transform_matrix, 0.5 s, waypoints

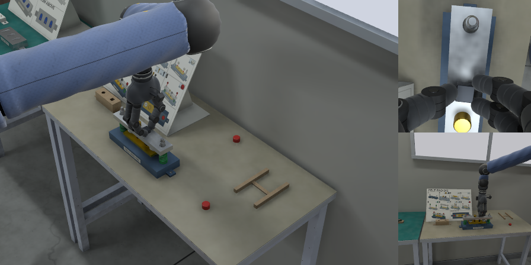R 776 -297 119, -2 -2 -100, -92 39 1, 16, tips 0 -20 176, 15 18 178, -15 19 178. Base. Camera -422 -1036 1221, 71 33 -63, 42 -91 0
matrix: -0.391 -0.920 -0.018 0.776 -0.920 0.391 -0.017 -0.297 0.023 0.010 -1.000 0.119; gripper: 0.016; thumb: 0.000 -0.020 0.176; index: 0.015 0.018 0.178; middle: -0.015 0.019 0.178
base: 0.000 0.000 0.000

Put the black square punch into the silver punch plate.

matrix: -0.382 -0.924 -0.024 0.776 -0.920 0.383 -0.086 -0.295 0.088 -0.010 -0.996 0.122; gripper: 0.001; thumb: 0.000 -0.012 0.173; index: 0.015 0.013 0.176; middle: -0.015 0.012 0.176
